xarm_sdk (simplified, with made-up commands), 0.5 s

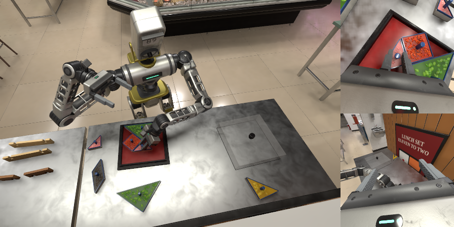R 341 -193 1307, 72 64 -26, 69 -69 20, 110. L 382 -180 918, 4 -64 -77, -100 -6 0, 24. Base. Camera 811 -177 1782, -54 22 -81, 39 92 -1
right.set_servo_cartesian([341.4, -192.7, 1307.0, 142.1, -70.8, 81.1])
right.set_gripper_position(850)
left.set_servo_cartesian([381.6, -180.1, 918.2, -180.0, -40.1, -86.4])
left.set_gripper_position(187)
base.move(0.0, 0.0, 0.0)

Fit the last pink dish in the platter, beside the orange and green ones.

left.set_servo_cartesian([381.9, -176.6, 932.2, -179.9, -40.1, -86.5])
left.set_gripper_position(336)
base.move(-0.2, 0.0, 0.0)
